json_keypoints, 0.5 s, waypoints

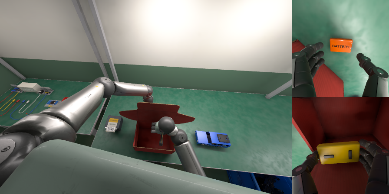R 380 -36 911, 25 2 -97, -8 100 0, 95, tips 0 -60 145, 23 52 146, 0 53 147, -23 53 147. L 533 74 784, -5 -7 -100, 87 -49 -1, 82, tips 0 51 145, 23 -49 147, 0 -49 147, -23 -49 147. Base. Head 12 52. Camera 128 17 1581, 60 13 -79, 21 -98 0
{"right": {"points": [350.0, -37.7, 1027.2, 384.0, -92.9, 911.0, 375.1, 21.8, 910.8], "thumb": [0.0, -60.2, 144.7], "index": [23.0, 52.5, 146.4], "middle": [0.0, 52.6, 146.6], "ring": [-23.0, 52.7, 146.6]}, "left": {"points": [538.5, 82.8, 903.2, 577.1, 48.9, 783.4, 488.3, 98.9, 784.0], "thumb": [0.0, 50.7, 145.0], "index": [23.0, -48.8, 146.8], "middle": [0.0, -48.8, 146.8], "ring": [-23.0, -48.8, 146.8]}, "base": [0.0, 0.0, 0.000], "head": [0.214, 0.908]}

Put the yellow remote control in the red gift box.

{"right": {"points": [378.0, -42.9, 924.0, 404.7, -89.2, 805.4, 391.4, 10.6, 806.2], "thumb": [0.0, -44.4, 145.4], "index": [23.0, 43.6, 146.6], "middle": [0.0, 44.9, 146.8], "ring": [-23.0, 45.0, 146.8]}, "left": {"points": [539.2, 83.3, 903.6, 577.7, 49.8, 783.7, 489.2, 99.7, 784.4], "thumb": [0.0, 50.3, 145.1], "index": [23.0, -48.5, 146.8], "middle": [0.0, -48.5, 146.8], "ring": [-23.0, -48.5, 146.8]}}
